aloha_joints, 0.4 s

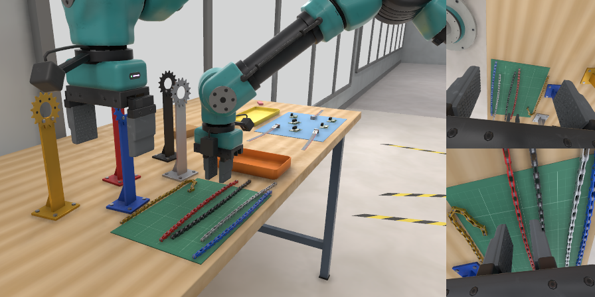R joints -20 53 84 -24 52 -55, 702 -47 55, 0 0 -100, -100 -3 0, 25. L joints -8 32 86 -22 67 -71, 662 280 226, 0 0 -100, 100 4 0, 94. Camera 276 618 377, 50 -81 -32, -85 -53 1
[-0.137, 0.552, 1.502, -0.383, 1.167, -1.232, 1.00, -0.353, 0.929, 1.466, -0.423, 0.916, -0.956, 0.27]

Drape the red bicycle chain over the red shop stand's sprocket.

[-0.136, 0.552, 1.499, -0.377, 1.173, -1.241, 1.00, -0.353, 0.932, 1.469, -0.426, 0.906, -0.962, 0.27]
